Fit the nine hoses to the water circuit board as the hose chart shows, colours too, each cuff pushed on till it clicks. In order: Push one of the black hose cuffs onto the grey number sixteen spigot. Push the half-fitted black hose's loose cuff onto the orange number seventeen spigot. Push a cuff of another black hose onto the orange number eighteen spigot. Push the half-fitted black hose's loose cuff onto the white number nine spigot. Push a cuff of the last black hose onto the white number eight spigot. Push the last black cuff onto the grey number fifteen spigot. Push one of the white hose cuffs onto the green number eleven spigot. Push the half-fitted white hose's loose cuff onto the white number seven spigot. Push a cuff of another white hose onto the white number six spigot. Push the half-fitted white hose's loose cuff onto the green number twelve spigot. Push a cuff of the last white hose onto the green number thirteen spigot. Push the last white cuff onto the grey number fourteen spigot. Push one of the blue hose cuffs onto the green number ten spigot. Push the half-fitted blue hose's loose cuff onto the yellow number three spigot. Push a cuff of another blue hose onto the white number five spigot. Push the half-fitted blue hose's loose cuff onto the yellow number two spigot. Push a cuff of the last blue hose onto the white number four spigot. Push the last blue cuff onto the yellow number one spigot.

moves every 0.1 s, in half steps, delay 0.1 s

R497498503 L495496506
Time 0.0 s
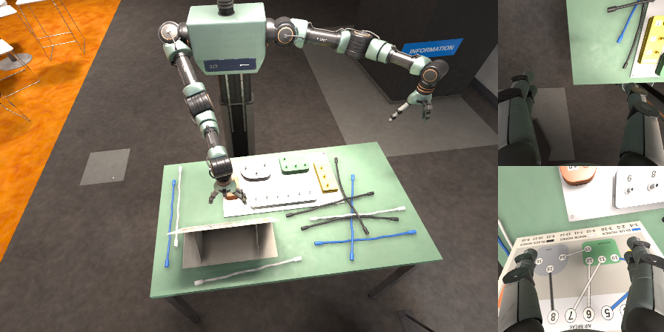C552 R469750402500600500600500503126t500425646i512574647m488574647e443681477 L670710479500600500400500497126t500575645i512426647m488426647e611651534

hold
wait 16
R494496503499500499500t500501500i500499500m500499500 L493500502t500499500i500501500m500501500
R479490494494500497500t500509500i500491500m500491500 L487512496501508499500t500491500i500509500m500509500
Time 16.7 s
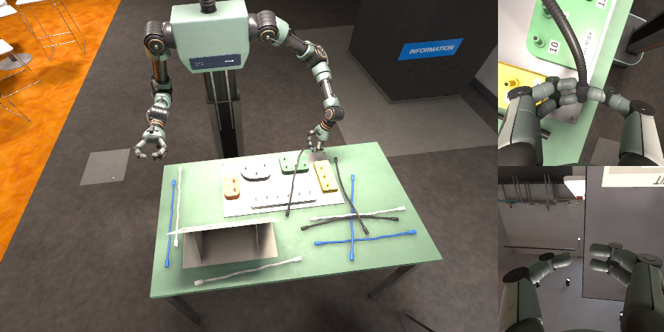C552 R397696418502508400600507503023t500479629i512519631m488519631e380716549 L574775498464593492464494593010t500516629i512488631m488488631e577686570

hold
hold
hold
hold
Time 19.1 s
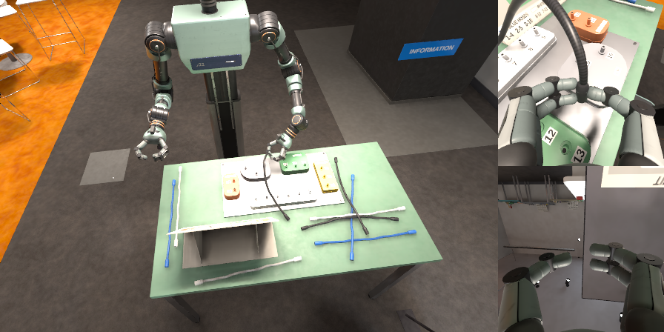C552 R398696417502509400600507503023t500479629i512519631m488519631e380716549 L516772478436561453442502582010t500516629i512488631m488488631e547707580

L394494479484482518500
L406494481486484515500
L417494483488486513500
L434496486491490510500
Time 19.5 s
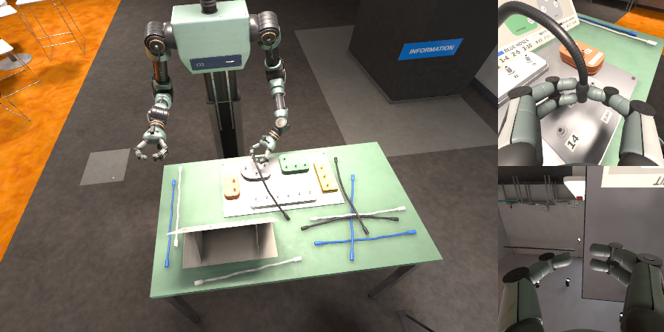C552 R398696417502509400600507503023t500479629i512519631m488519631e380716549 L495770474435546440433503574010t500516629i512488631m488488631e525712582

L452496491493494507500
L476496497
L492498500499498501500
hold
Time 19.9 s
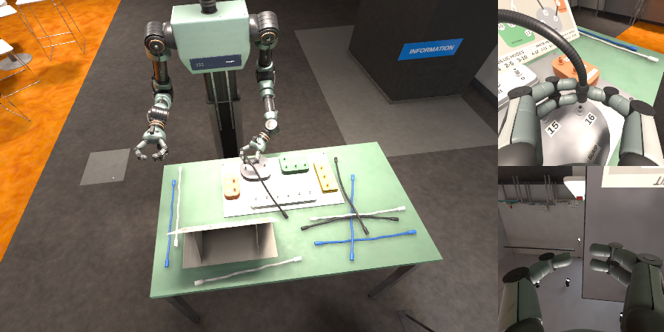C552 R398696417502509400600507503023t500479629i512519631m488519631e380716549 L484770471436540434429502570010t500516629i512488631m488488631e514713582

hold
hold
hold
L501500501t500491497m500510493
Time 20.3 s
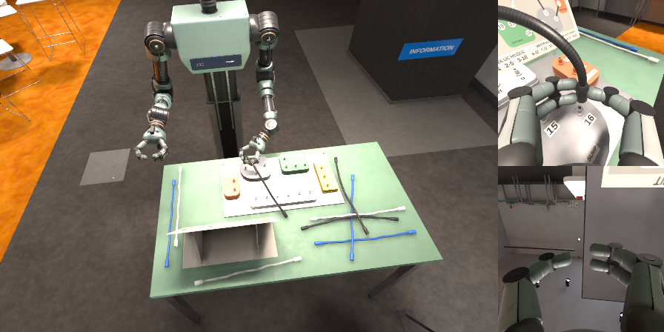C552 R398696417502509400600507503023t500479629i512519631m488519631e380716549 L484770471437540434428502570010t500516629i512488631m488488631e513713582

hold
hold
hold
hold
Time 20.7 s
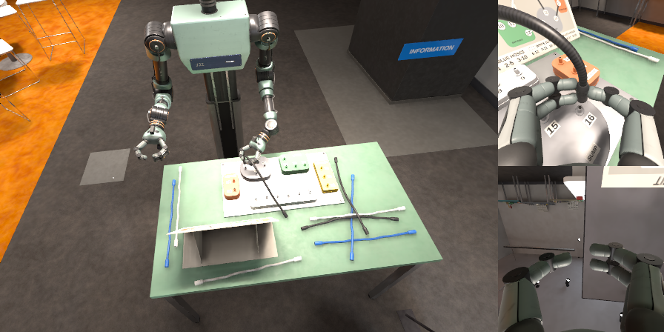C552 R398696417502509400600507503023t500479629i512519631m488519631e380716549 L484770471437540434428502570011t500516630i512488630m488488630e513713582

L501512501
L503526500
L503530500499500501500
L503526500
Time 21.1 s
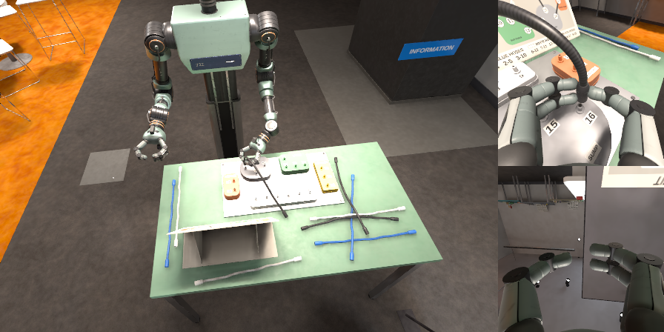C552 R398696417502509400600507503023t500479629i512519631m488519631e380716549 L485773471437540434428502570011t500516630i512488630m488488630e514714580

L501520501
L500516503
L500512503
L500510500
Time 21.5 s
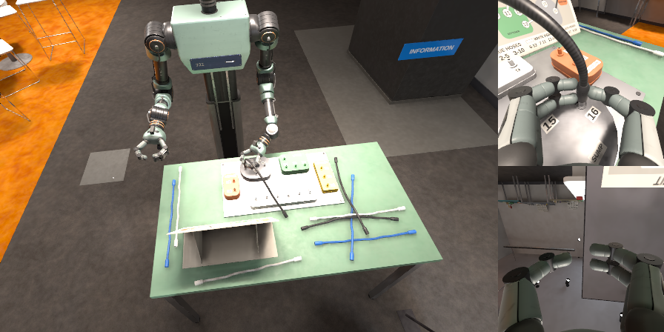C552 R398696417502509400600507503023t500479629i512519631m488519631e380716549 L485778471436539433428502570011t500517630i512488630m488488630e514714578

L500512500t500489495i500509495m500510494
L500516503
L500520503t500489494i500510495
L500524503t500487493i500511494m500511493
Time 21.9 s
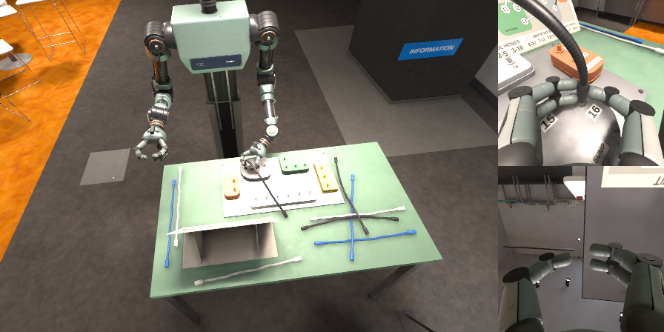C552 R398696417502509400600507503023t500479629i512519631m488519631e380716549 L485780471436539433428502570011t500517630i512488630m488489630e514715577

L500524503t500486492i500512493m500512493
L500526503t500485492i500513493m500513493
L500522503
Lt500485490i500512494m500512494
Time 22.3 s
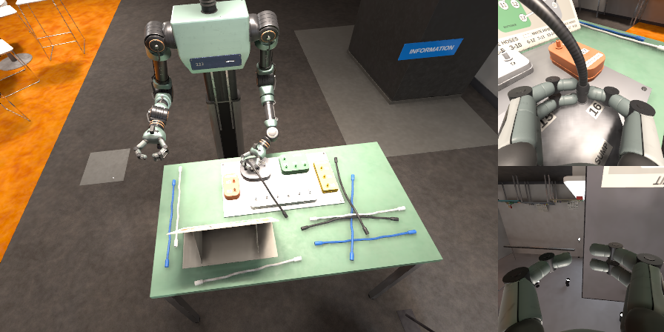C552 R398696417502509400600507503023t500479629i512519631m488519631e380716549 L485782471436538433428502570010t500516629i512488630m488489629e515715575

L500512503
L502504504503500500500
L500500503
L500496503
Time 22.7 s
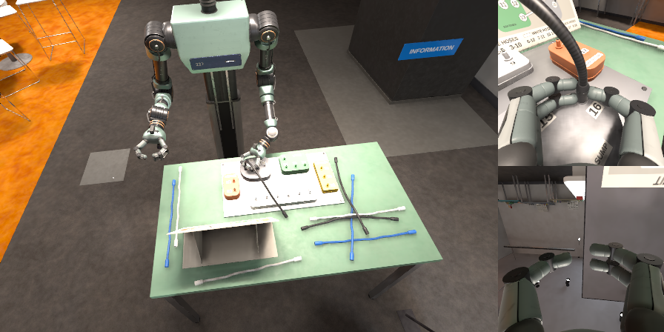C552 R398696417502509400600507503023t500479629i512519631m488519631e380716549 L485782471436539433428502570010t500516629i512488630m488488630e514715575

hold
hold
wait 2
R500514506507502501500t500498500i500502500m500502500 Lt500492496i500507497m500507497
R499532510516502501500 Lt500499500i500501500m500501500
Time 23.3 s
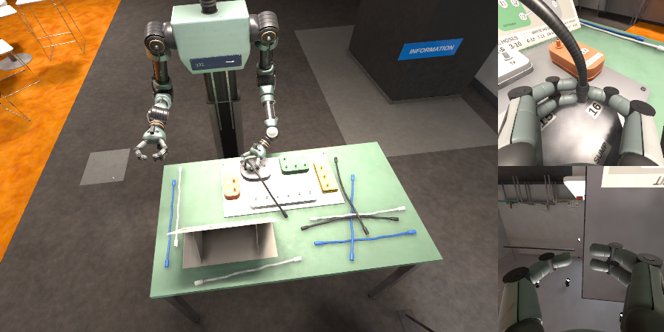C552 R398696417502509400600507503023t500479629i512519631m488519631e380716548 L485782471436539433428502570010t500516629i512488630m488488630e514715576

R499546513524502500500i500502500m500502500 Lt500502500i500499500m500499500
R499554513528502502500 L502496504t500503500i500498500m500497500
R501562514533502503500 L509494511t500504499i500497499m500495499
R502570515535502503500 L518490519t500504500i500494499m500493500
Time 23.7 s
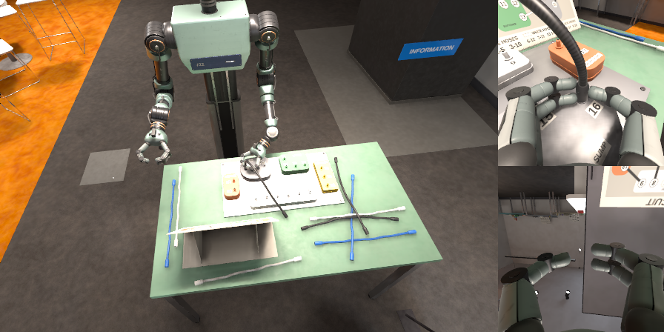C552 R398705419500523403600507502026t500478629i512521631m488521631e382716549 L485782471436539433428502570014t500518630i512486631m488487631e514715576

R505572518538500503500 L531482531t500502500i500495500
R506570520538500503500 L540470534497500497500
R506570520537500504500 L541448511488504489500t500499500
R506570520535498503500 L537428480478506480500
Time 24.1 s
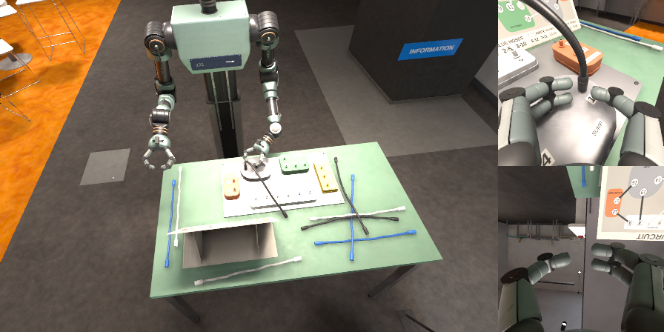C552 R399720422499547412600509504027t500477629i512521631m488521631e385717548 L491778476437539433428503570023t500521629i512481630m488481631e519713582

R505570518538498503500 L531414458472506474500
R504564517538498503500 L524414451472502474500
R504558517535500503500 L519412447469500474500
R503546514528500502500 L515414451469498474500
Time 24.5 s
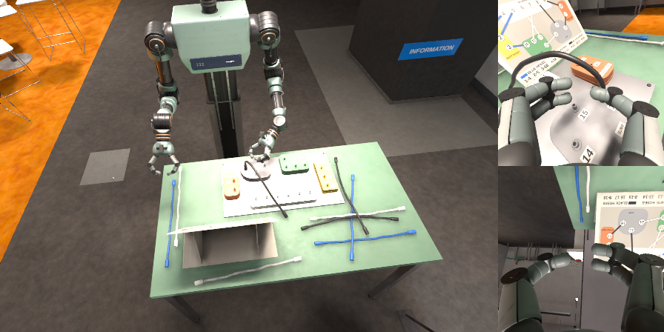C552 R400735426499568427599509507027t500477629i512521631m488521631e388718544 L497762469440537429433526570023t500520629i512481631m488480631e525711584

R503536514523500502500 L514412453469498474500
R503526511517498502500 L512408451469496474500
L511410453471496476500
R500502503503500500500 L510408454469494477500
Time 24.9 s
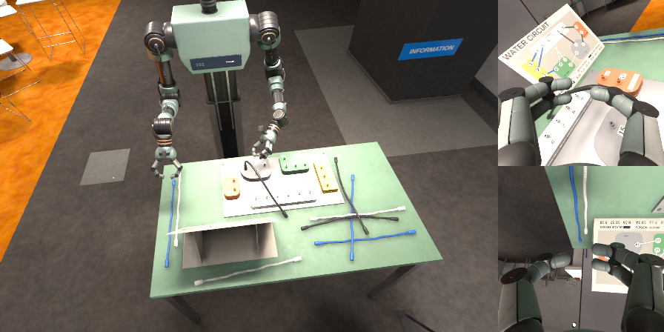C552 R401744429498580440599509509027t500477629i512521631m488521631e391718540 L501745459448532421440552561023t500520629i512481631m488480631e526712583

L510408454468494476500
L510408457468494476500
L510406460469496474500
L510402460469494474500
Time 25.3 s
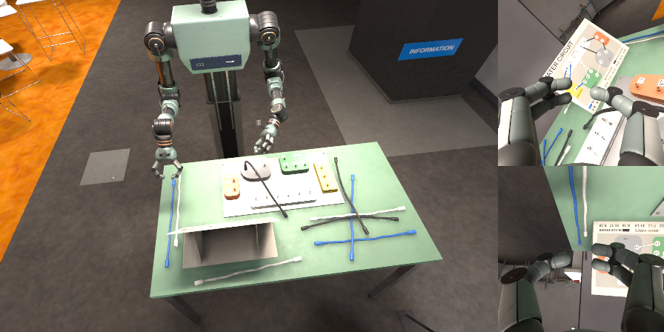C552 R401744429498581441599509509027t500477629i512521631m488521631e391718539 L503726449455522413448573545023t500520629i512481631m488480631e525714579

L511404461471494476500
L511404464471494476500
L511412467475494477500
L510422471478494480500
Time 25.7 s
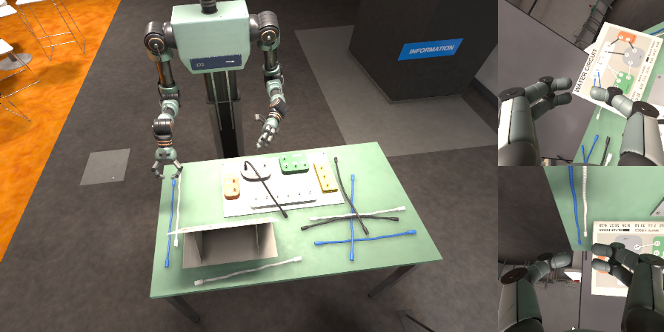C552 R401744429498581441599509509027t500477629i512521631m488521631e391718539 L505706440461511408461588526023t500520629i512481631m488480631e524716572

L508438480481496485500
L507454487485496489500
L503472494
L500490500
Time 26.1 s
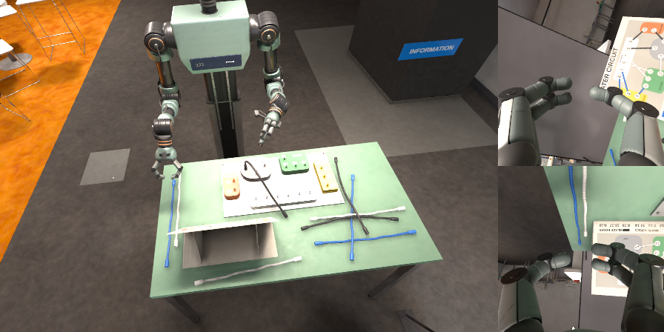C552 R401744429498581441599509509027t500477629i512521631m488521631e391718539 L507693435465502406471595513023t500520629i512481631m488480631e524717565

L500498503499500499500
hold
hold
hold
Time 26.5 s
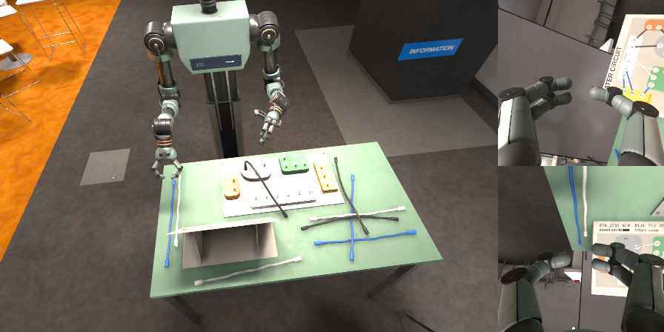C552 R401744429498581441599509509027t500477629i512521631m488521631e391718539 L507692435466501406473596511023t500520629i512481631m488480631e524717565

hold
hold
R501498501
hold
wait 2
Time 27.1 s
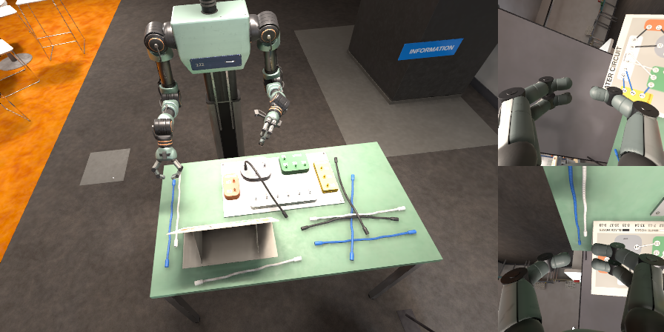C552 R401744429498581441599509509027t500477629i512521631m488521631e391718539 L507692435466501406473595511023t500520629i512481631m488480631e524717565

B502502503
B508507512
B517516525
R506500497 B526525539
B533533551
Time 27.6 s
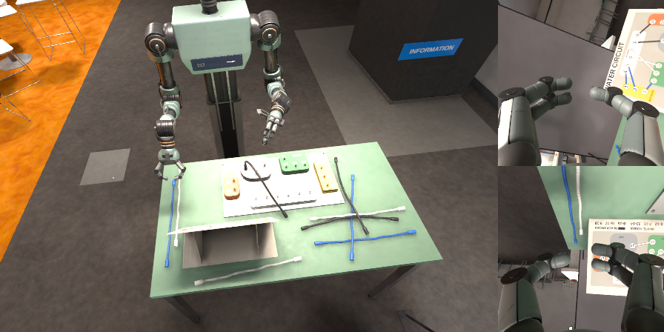C552 R407744425501580440599509513027t500477629i512521631m488521631e395718534 L513691435469501405473596510023t500520629i512481631m488480631e527717564

B539539561
B544546570
B546549574
B547550576
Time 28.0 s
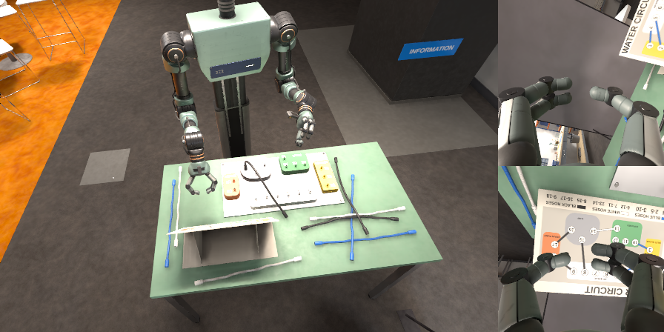C552 R449745405510581442595509529027t500477629i512521631m488521631e419718512 L552692432485502401471596506023t500520629i512481631m488480631e544717564

B547550576
B546548573
B541542565
B537537558
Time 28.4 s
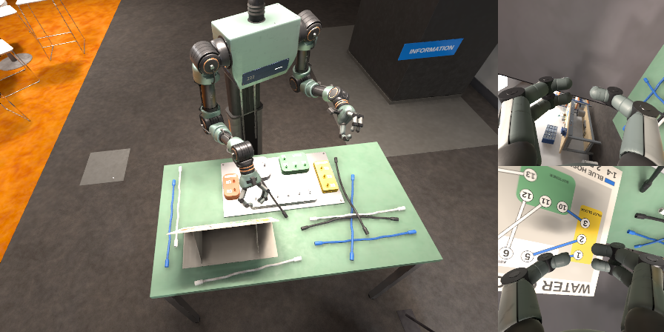C552 R506745392522581445587509548027t500477629i512521631m488521631e453718490 L601692440506502400470595500023t500520629i512481631m488480631e564717567

B530530547
B523523536
B513513521
L490496499500500500500
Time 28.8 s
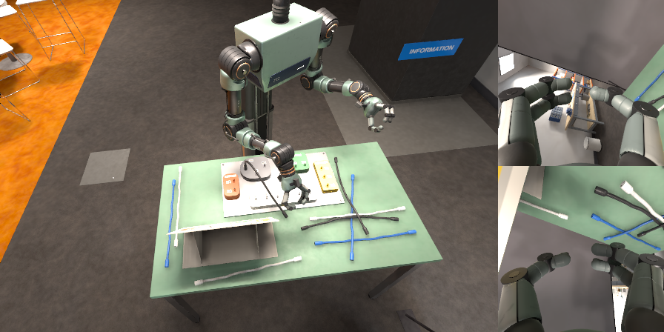C552 R545744391529581449579510560027t500477629i512521631m488521631e478718480 L632692452520501402470595495023t500520629i512481631m488480631e577717572

hold
hold
hold
hold
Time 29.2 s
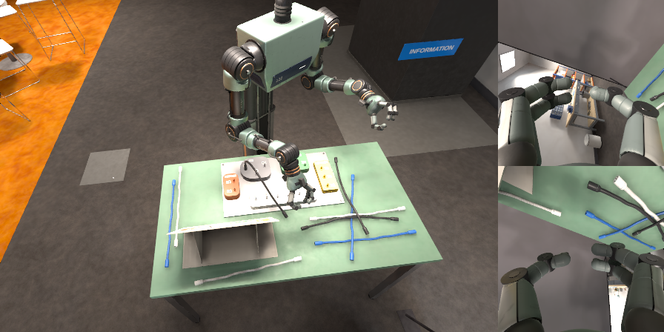C552 R547744391530580449579509561027t500477629i512521631m488521631e480718479 L633692453522501402470595495023t500520629i512481631m488480631e578717572

hold
hold
hold
hold
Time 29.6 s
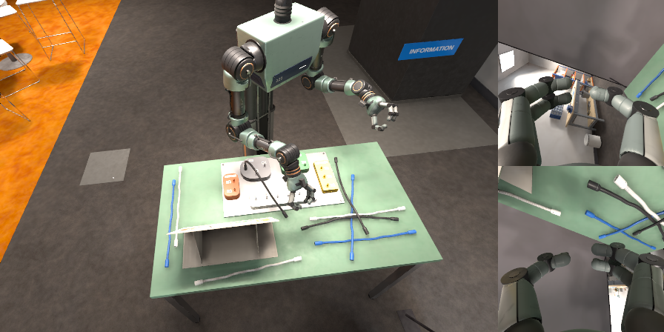C552 R548745390530581449578509561027t500477629i512521631m488521631e480718479 L635692453522502402470595495023t500520629i512481631m488480631e578717571

hold
R497512506506500505500
R496528510515498511500
R493538513520498516500
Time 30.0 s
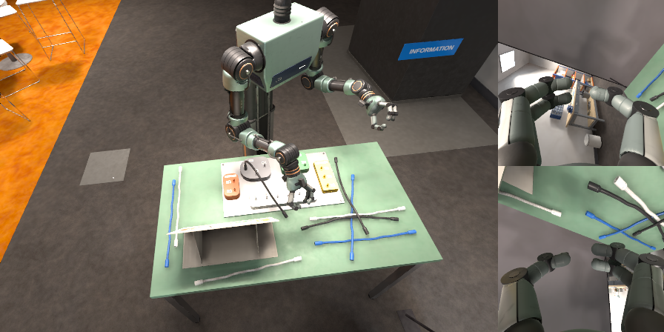C552 R548745391529582450578509561027t500477629i512521631m488521631e481718478 L634692453522502402470595495023t500520629i512481631m488480631e578717572

R489546517525498517500
R489552520528498520500
R487556523531496523500
R488554525532496524500
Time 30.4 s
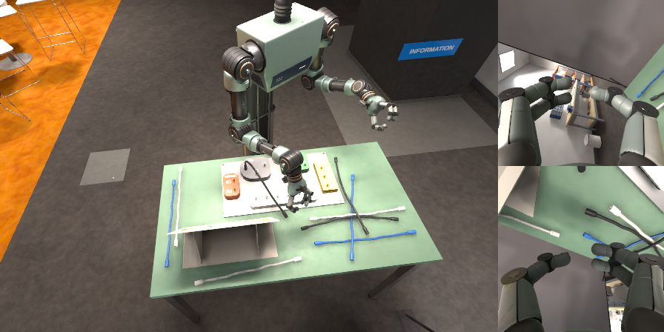C552 R546755394519592465576508564027t500477629i512521631m488521631e485718474 L634692453522502402470595495023t500520629i512481631m488480631e578717571

R488554525532498524500
R485554525532498524500
R480554525532496524500
R475552524531496523500
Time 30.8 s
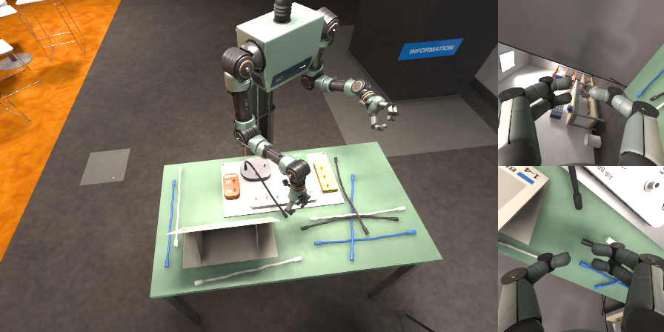C552 R543767400504599487574506567027t500477629i512521631m488521631e491717469 L634692453522502402470595495023t500520629i512481631m488480631e578717572

R470552524531498523500
R467546521528498520500
R468538517525498517500
R471530514520498513500
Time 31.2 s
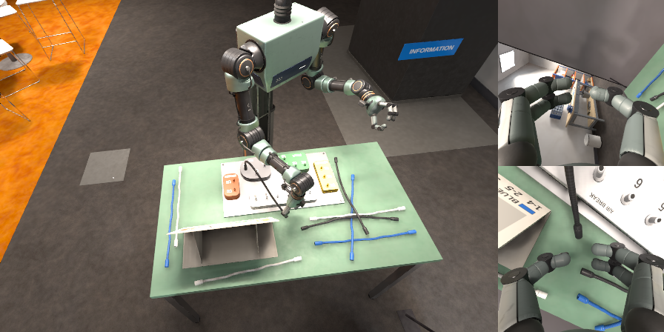C552 R537778405488599509572503570027t500477629i512521631m488521631e495716462 L634692453522502402470595495023t500520629i512481631m488480631e578717572

R475522509515500511500
R483512506509500505500
R492502503503500503500
R499498501
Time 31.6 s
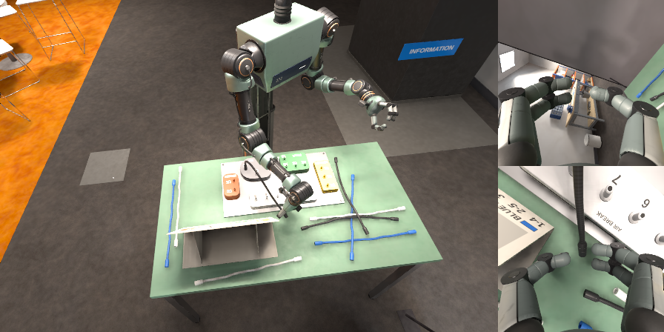C552 R532783407481596520571500570027t500477629i512521631m488521631e496714458 L634692453522502402470595495023t500520629i512481631m488480631e578717572

hold
R499502501
R499512501
R497524503499502499500
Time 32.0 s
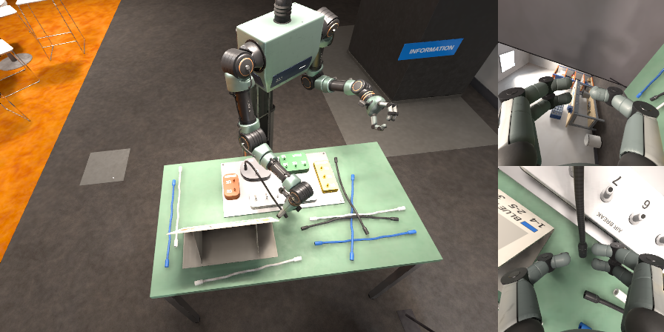C552 R532783407480596520571500570027t500477629i512521631m488521631e496714458 L634692453522502402470595495023t500520629i512481631m488480631e578717572

R499534504
R497538506497502497500
R499532504
R499526504
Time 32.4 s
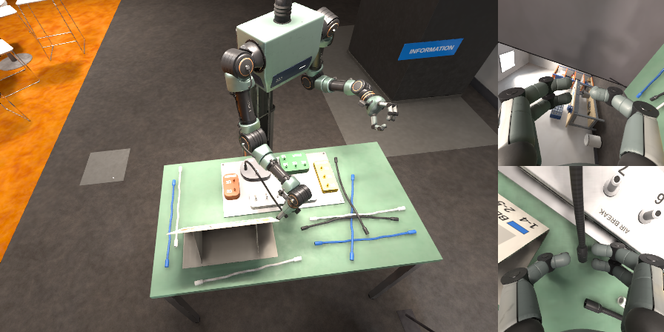C552 R532790407481596519572500570027t500477629i512521631m488521631e497714458 L634692453522502402470595495023t500520629i512481631m488480631e578717572

R499518501
R499512501
R499506501
hold
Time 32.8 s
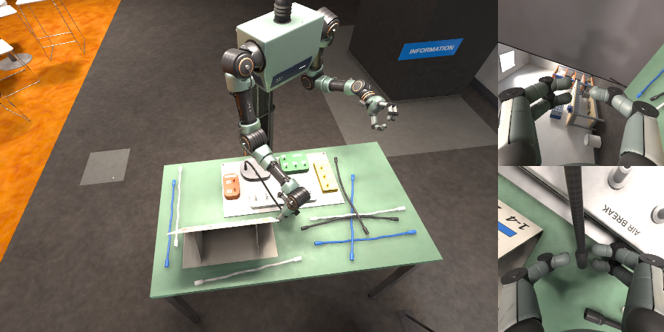C552 R532794408482597519572500569027t500477629i512521631m488521631e497714458 L634692453522502402470595495023t500520629i512481631m488480631e578717572

hold
hold
Rt500505500i500496500m500496500
Rt500506500i500495500m500495500
Ri500495500m500495500
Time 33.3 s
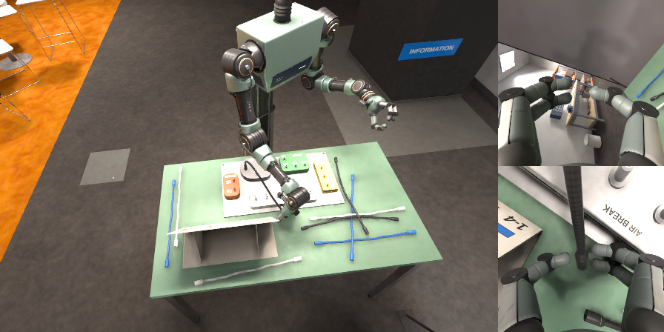C552 R532795408482597519572500569025t500478629i512521631m488521631e497714458 L634692453522502402470595495023t500520629i512481631m488480631e578717572

Rt500503500i500495500m500495500
Rt500502500i500495500m500495500
Rt500502500i500495500m500495500
Rt500498500i500495500m500500499
